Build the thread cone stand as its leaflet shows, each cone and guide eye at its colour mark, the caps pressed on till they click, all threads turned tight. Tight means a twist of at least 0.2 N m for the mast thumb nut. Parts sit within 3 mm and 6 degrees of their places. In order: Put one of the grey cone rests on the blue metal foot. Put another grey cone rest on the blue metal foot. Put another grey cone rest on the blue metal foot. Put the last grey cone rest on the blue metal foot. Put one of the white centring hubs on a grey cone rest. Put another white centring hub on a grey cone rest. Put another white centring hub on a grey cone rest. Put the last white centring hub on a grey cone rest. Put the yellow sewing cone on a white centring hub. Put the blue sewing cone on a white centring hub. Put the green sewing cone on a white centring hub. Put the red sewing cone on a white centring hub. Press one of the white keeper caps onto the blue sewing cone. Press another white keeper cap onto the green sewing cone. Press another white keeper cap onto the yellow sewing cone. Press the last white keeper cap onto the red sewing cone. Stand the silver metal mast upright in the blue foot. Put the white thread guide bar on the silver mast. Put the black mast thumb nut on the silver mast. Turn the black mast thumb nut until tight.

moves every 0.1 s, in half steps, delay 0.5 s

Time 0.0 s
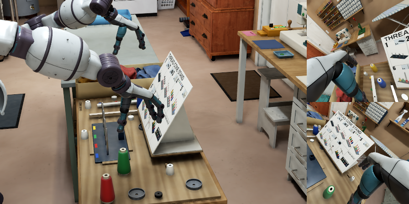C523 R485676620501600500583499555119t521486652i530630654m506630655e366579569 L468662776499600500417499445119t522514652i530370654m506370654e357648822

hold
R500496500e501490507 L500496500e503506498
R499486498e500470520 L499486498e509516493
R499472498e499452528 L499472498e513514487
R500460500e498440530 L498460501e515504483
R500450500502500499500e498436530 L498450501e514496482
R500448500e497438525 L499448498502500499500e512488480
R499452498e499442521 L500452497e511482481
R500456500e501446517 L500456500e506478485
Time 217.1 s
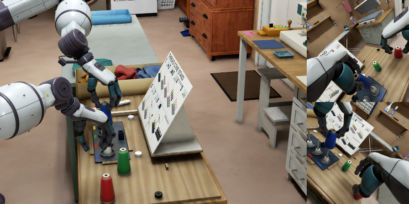C523 R447690605500600500593500536035t521530653i534585655m509586655e356629501 L450678659500600500404500528028t522466653i534418654m509418654e404591776

hold
hold
L500514500
L500532500
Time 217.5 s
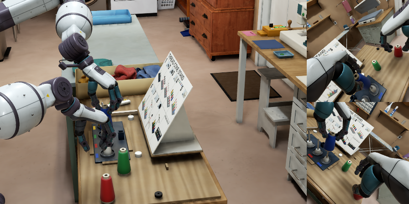C523 R448690605500600500593500536035t521530653i534585655m509586655e356629501 L450682659500600500404500528028t522466653i534418654m509418654e405592775

L500556500e514534492
L500572500e517542489
L500578500e518546491
Re500502500 L501574502e517548492
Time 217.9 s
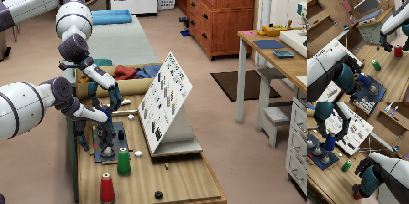C523 R448690605500600500593500536035t521530653i534585655m509586655e356629501 L450682659500600500404500528028t521466652i534418654m509418654e405593775

L501562502e513544490
L500544500
L501534502
L501522502
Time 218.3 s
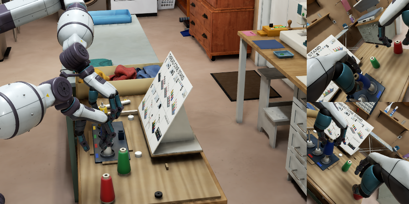C523 R447690605500600500593500536035t521530653i534585655m509586655e356629501 L450693659500600501404499528028t521466652i533418654m509418654e407599774

L500510500
L500504500t501488497i499505499m500506498
Lt500496499i500502499m500502499
L501504502t500501500i500499500m500499500
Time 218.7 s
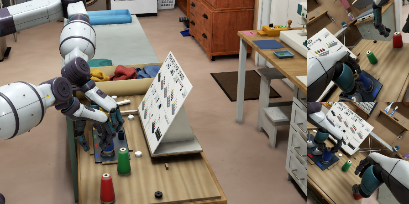C523 R447690605500600500593500536035t521530653i534585655m509586655e356630500 L450706659500600500404500528028t521467653i533419654m509418654e410608773

hold
Lt500501500i500499500m500499500
Li500499500m500499500
Lt500502500i500497500m500496500
